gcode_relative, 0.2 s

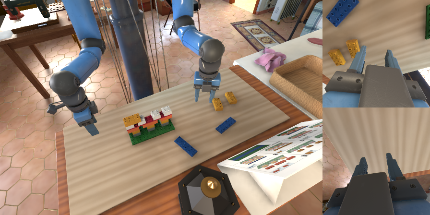R 380 -330 897, 0 0 -100, 100 -4 0, 48. L 453 130 894, 0 -1 -100, -58 -82 1, 48. Base. Camera 857 -210 1432, -62 22 -75, 41 91 -7

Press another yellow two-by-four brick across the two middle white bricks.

T2 G91 G1 X2.7 Y43.4 Z-18.1 A0.4 B0.4 C8.2 S48.3
